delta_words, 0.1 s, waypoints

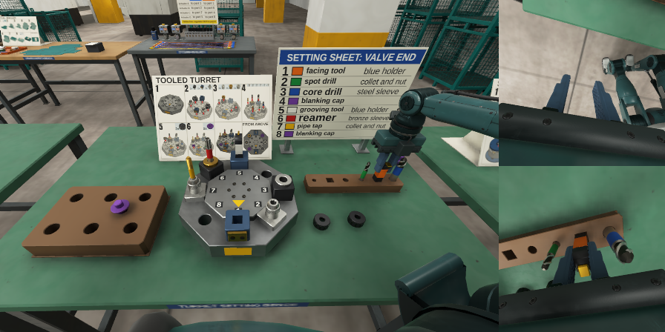R 406 421 492, 0 100 0, 100 0 0, 20. L -461 289 79, 0 100 0, 100 0 3, 36. Base. Head -22 40. Camera 504, 0 64 76, 100 0 0

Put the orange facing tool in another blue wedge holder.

R up 8 close 20 L right 0 tipaway 0 B500500500 E503498
